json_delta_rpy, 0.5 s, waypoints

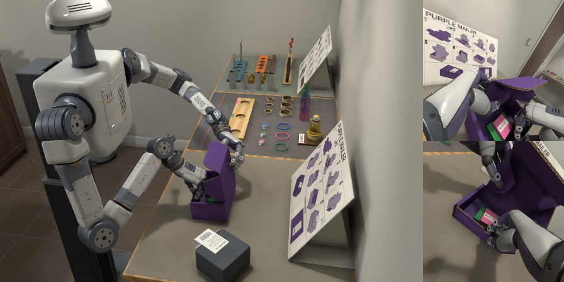R 377 -12 879, 0 0 -100, 99 11 0, 0, tips 18 39 124, 29 52 125, 5 50 123, -12 48 120, -27 49 108. L 474 59 962, -12 -88 -46, -95 24 -20, 19, tips 13 -30 123, 22 -64 125, 4 -63 124, -12 -59 122, -27 -61 109. Base. Camera 675 -1061 1765, -19 83 -53, 98 20 -3

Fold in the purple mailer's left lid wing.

{"right": {"position": {"x": -0.7, "y": 1.7, "z": -2.9}, "rotation": {"roll": 0.0, "pitch": 0.2, "yaw": 0.5}, "thumb": {"thumb_x": -4.5, "thumb_y": 29.4, "thumb_z": -14.4}, "index": {"index_x": -9.7, "index_y": -16.7, "index_z": -8.0}, "middle": {"middle_x": 0.0, "middle_y": -3.7, "middle_z": -1.9}, "ring": {"ring_x": 0.4, "ring_y": -1.4, "ring_z": -1.0}, "little": {"little_x": 0.2, "little_y": -0.1, "little_z": -0.1}}, "left": {"position": {"x": -8.8, "y": 52.1, "z": 0.8}, "rotation": {"roll": -0.1, "pitch": 0.0, "yaw": 0.0}, "grip": 0.45, "thumb": {"thumb_x": 1.7, "thumb_y": 11.6, "thumb_z": 0.8}, "index": {"index_x": -0.7, "index_y": -10.7, "index_z": 0.0}, "middle": {"middle_x": 0.0, "middle_y": -11.0, "middle_z": 1.0}, "ring": {"ring_x": 0.0, "ring_y": -15.7, "ring_z": 0.0}, "little": {"little_x": -0.3, "little_y": -15.3, "little_z": 0.3}}}
